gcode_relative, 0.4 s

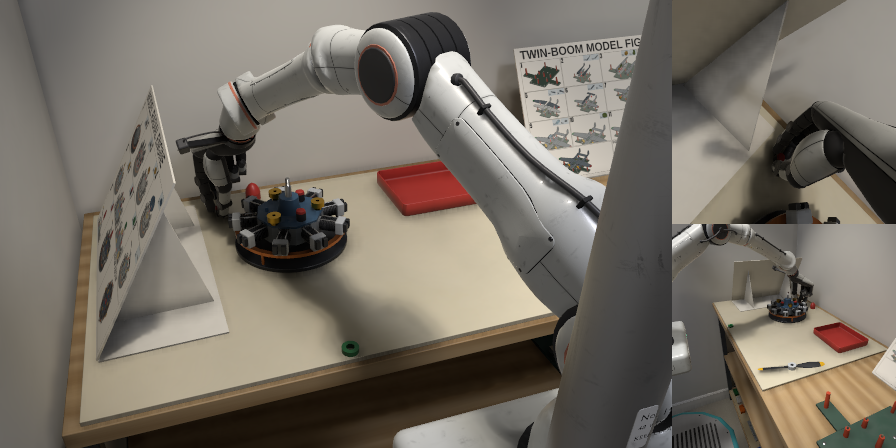R 846 295 33, 4 1 -100, 96 26 4, 11, tips 21 49 177, 34 80 179, 9 82 178, -14 57 94, -30 55 84. Base. Camera -248 370 628, 82 -24 -52, -29 -96 -2

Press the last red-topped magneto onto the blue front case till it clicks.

G91 G1 X0.0 Y0.0 Z0.0 A0.0 B0.0 C0.0 S0.0
M100 (thumb) 0.9 7.9 -2.4
M100 (index) -0.8 -3.4 -1.2
M100 (middle) 0.1 -2.5 -1.1
M100 (ring) 0.1 0.0 -3.9
M100 (little) -0.4 1.1 -3.0
